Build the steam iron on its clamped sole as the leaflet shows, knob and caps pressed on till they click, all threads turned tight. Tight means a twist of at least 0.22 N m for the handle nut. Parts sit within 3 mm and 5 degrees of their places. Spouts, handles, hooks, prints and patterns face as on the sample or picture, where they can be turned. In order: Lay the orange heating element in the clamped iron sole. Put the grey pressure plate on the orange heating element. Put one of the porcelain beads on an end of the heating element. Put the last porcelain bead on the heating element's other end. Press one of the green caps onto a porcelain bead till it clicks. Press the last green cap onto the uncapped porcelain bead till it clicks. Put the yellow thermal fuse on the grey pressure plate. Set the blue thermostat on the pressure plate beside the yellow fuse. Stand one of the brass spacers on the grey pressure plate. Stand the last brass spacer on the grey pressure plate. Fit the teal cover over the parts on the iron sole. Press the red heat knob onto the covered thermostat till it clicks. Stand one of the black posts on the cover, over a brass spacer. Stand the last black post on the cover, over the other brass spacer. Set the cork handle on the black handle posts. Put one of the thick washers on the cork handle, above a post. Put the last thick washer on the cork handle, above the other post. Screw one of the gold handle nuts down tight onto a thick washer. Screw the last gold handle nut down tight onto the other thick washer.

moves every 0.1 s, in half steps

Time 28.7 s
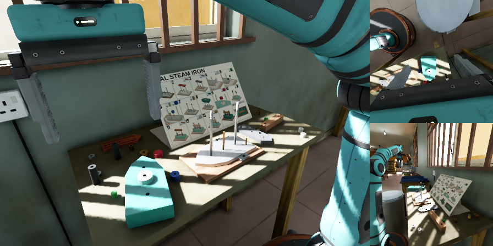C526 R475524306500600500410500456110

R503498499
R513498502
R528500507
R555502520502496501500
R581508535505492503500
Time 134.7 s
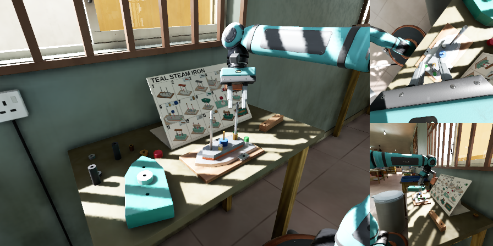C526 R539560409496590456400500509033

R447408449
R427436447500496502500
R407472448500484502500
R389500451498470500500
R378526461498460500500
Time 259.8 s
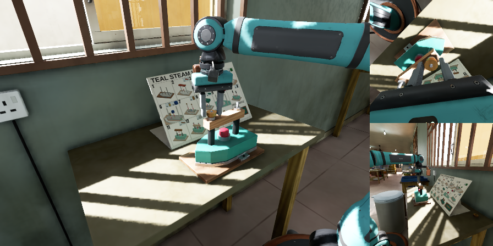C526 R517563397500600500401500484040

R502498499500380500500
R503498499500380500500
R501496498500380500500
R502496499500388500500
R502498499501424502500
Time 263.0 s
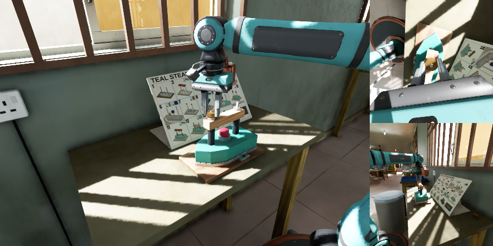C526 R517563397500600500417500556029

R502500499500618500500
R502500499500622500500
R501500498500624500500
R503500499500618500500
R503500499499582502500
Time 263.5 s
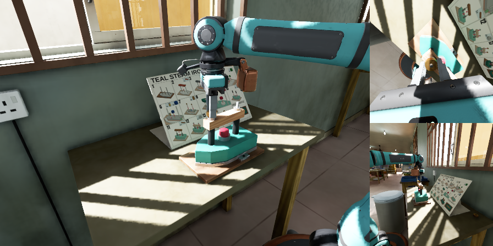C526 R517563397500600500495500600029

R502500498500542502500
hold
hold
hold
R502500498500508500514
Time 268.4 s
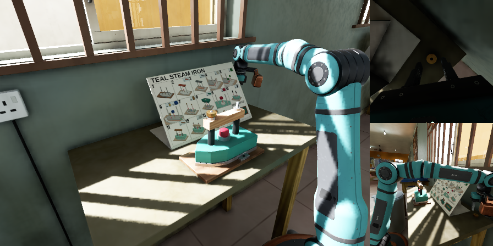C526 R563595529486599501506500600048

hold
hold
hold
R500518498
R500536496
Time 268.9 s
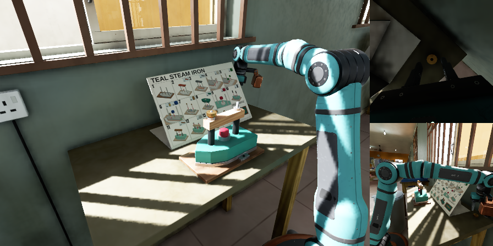C526 R563597528486599501506500600048

R500546496
R500540498
R500534498
R500528498
R500518498
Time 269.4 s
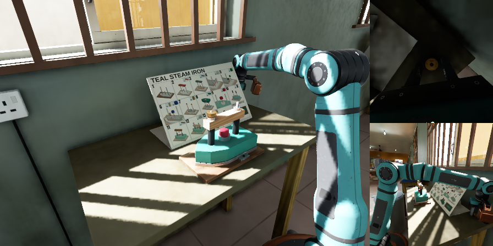C526 R563605528486599501506500600048

hold
R500498498
hold
hold
R500498498500500500460
R500498498500500500460
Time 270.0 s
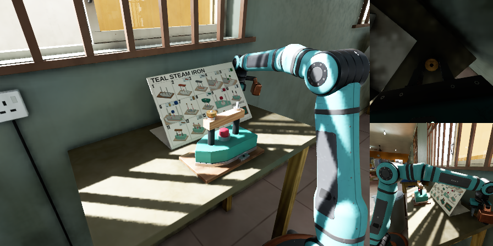C526 R563606528486599501506500600031

R500498498500500500463
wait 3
R500472498
R502446496
R512424491
R527416484
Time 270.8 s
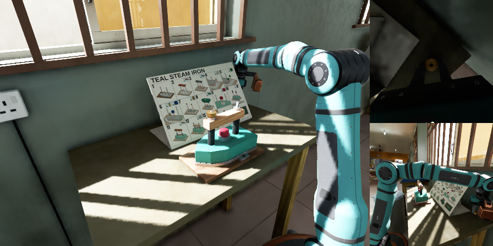C526 R564599528486599501506500600030

R552410469
R573406450
R582406431
R575410416
R563416402500500500500
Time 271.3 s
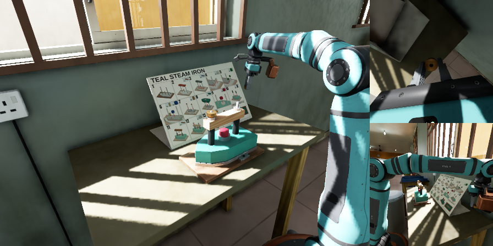C526 R579578516486599501506500600030

R548418391
R527422380
R509428375
R490434370500500498500
R476438369
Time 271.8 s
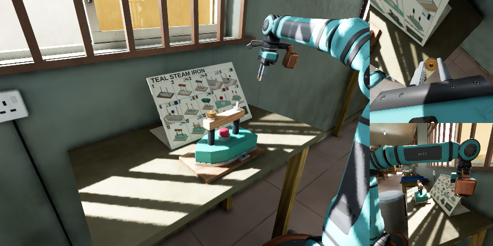C526 R585561489486599501506500600030

R462440370500500496500
R452444375498500496500
R442448377
R434452380
R428452380500498502500
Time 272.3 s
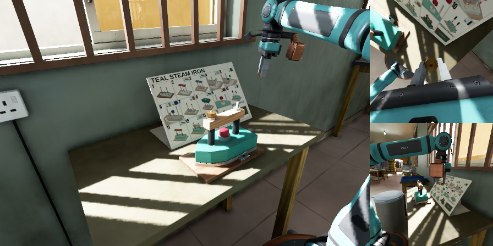C526 R574549460489599501506500600030

R422454383500500504500
R419456383
R417460385498500504500
R415466387
R415476389
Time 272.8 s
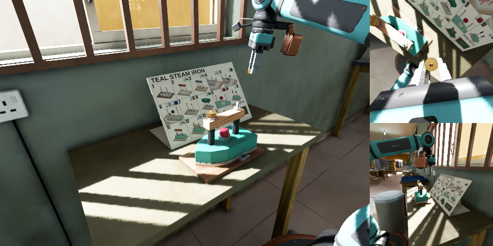C526 R555539433487599502506499600030

R421494399
R432516412
R452544435
R467566456
R482572475
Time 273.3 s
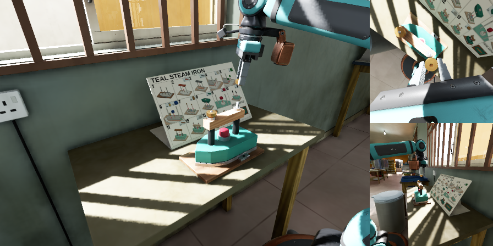C526 R541545415487599501506500600030

R491564487
R498546494
R500530498
hold
R502504498
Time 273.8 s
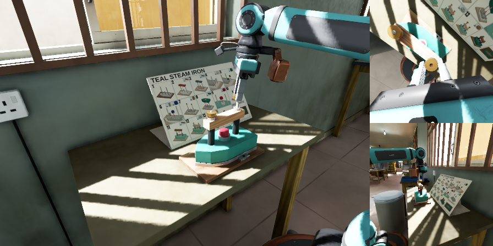C526 R540556413486599501506500600030

hold
hold
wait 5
R502502498
R504508498
R504514498
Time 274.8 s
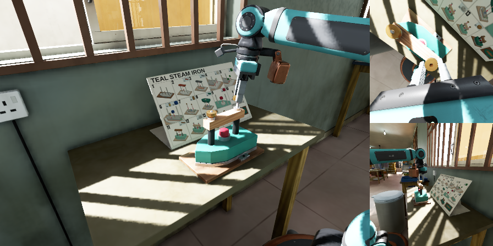C526 R540557413486599501506500600030

R502516498
R502518498
R500518498
R502514498
R502510498
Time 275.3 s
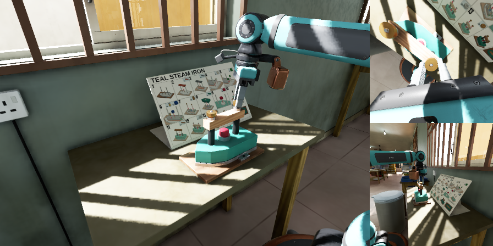C526 R540561413486599501506500600030

R502506498
hold
hold
R502506498500500500510
hold
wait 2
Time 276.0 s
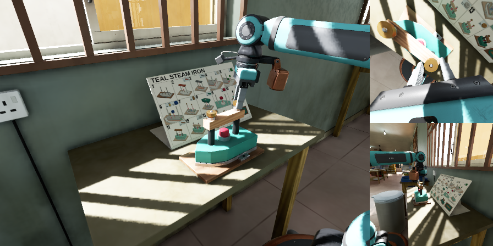C526 R541562413486599501506500600040

R500496498
hold
hold
hold
R502496498500500492500
R504496498499500484500
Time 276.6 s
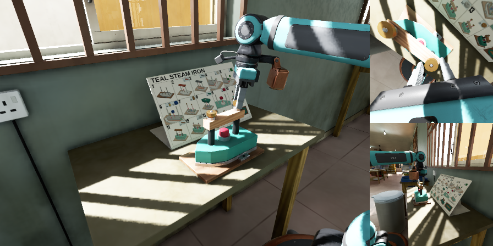C526 R541562413489599500506500600040

R504496498499500480500
R502496500501500482500
R502494498501500488500
R502496498
hold
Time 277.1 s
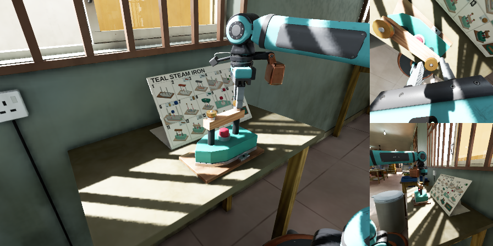C526 R541561413500600501506499600040

hold
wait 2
R502498498500456500500
R502498498500412500500
R502498498500384500500
R500500498500380500500
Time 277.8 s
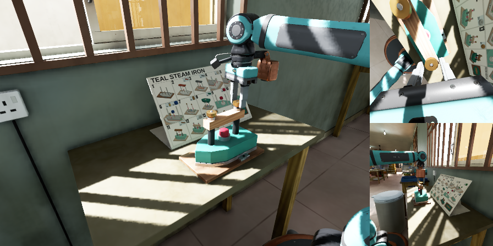C526 R541561413499600500462500593040

R501498498500380500500
R501498498500380500500
R501498499500380500500
R502498499500380500500
R501498497500380500500
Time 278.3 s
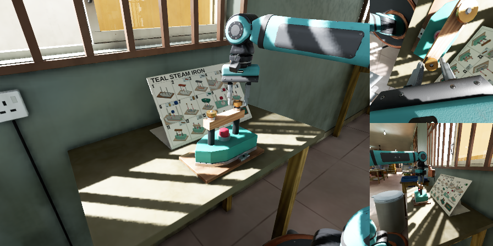C526 R541562413500600499401500510040

R502498498502380502500
R502498498502380502500
R502498498500380500500
R503498499500380500500
R501498498500380500500
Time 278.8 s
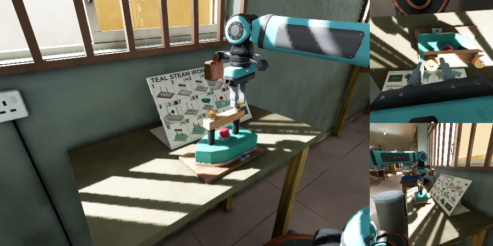C526 R541562413501600500436500423040

R503498497500380500500
R501498497500380500500
R502498499500380500500
R502498500500380500500
R502498498500380500500
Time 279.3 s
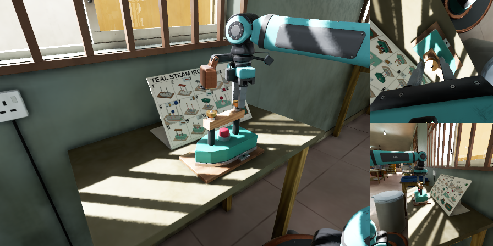C526 R541561413501600501529500404040

R500498498498380500500
R501498498498380499500
R501498498500380500500
R501498499500380500500
R502498499500388500500
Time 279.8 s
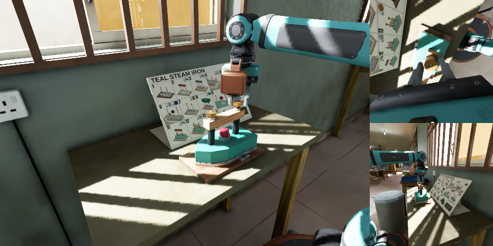C526 R541561413500600500596500470040

R500500500500424500500
hold
R502498498500492500500
hold
hold
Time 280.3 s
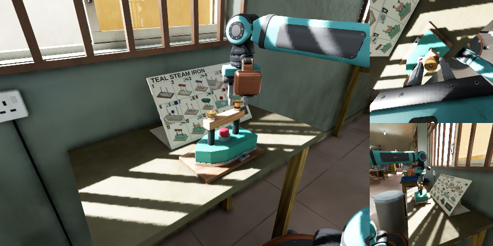C526 R541562413500600500600500495040

R500498498500502500460
hold
hold
hold
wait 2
R504498498500544500500
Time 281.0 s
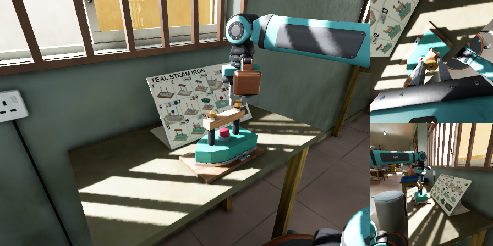C526 R541562413500600500600500493030

R504498498500588500500
R504498497500616500500
R503498497500620500500
R503500496500622500500
R503500497500624500500
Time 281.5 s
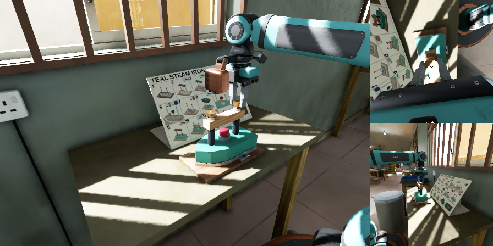C526 R541562413500600500554500416030

R502500497500624500500
R502500496500622500500
R501500498500622500500
R502500498500622500500
R502500498500624500500
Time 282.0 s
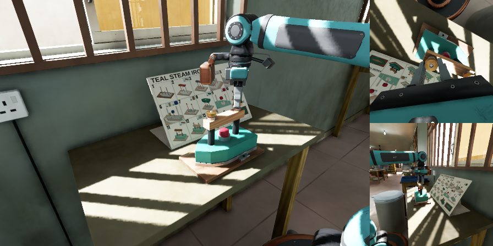C526 R541562413500600500459500409030

R501500497500622500500
R501500497500622500500
R501500499500620500500
R501500498500622500500
R501500498500622500500
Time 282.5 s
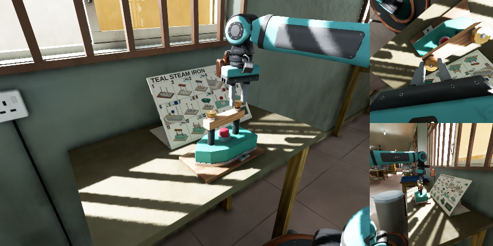C526 R541562413500600499401500485030

R500500498500622500500
R502500498500620500500
R502500498500622500500
R501500497500622500500
R501500497500622500500
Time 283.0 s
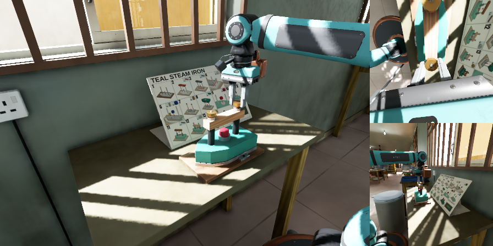C526 R541562413500600500434500575030

R501500499500620500500
R501502498500620500500
R501502498500622500500
R500502498500622500500
R502502498500614500500
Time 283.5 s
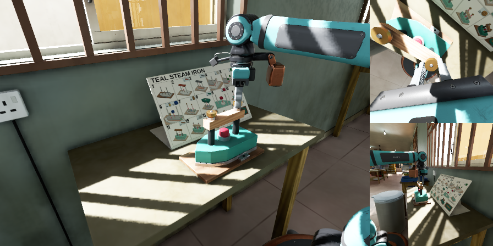C526 R541562413500600500517500599030

R502502498500578500500
hold
hold
hold
R501502497500500500510
